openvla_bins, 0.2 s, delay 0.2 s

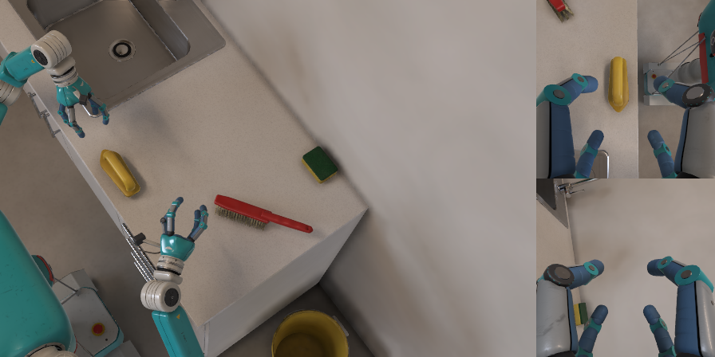R -188 71 1569, 25 -91 33, 87 7 -48, 64, tips 0 -39 123, 39 0 123, 0 39 123, -39 0 123. L -455 -144 1680, 23 73 64, -17 68 -72, 80, tips 0 47 123, 46 0 123, 0 -46 123, -47 0 123. Camera 1775, 9 -39 -92

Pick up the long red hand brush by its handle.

157 120 137 119 188 118 129 128 128 128 128 128 128 128 128 128 128 128 128 128 128 128 128 128 128 161 128 128 128 128 128 128 128 128 128 128 128 128
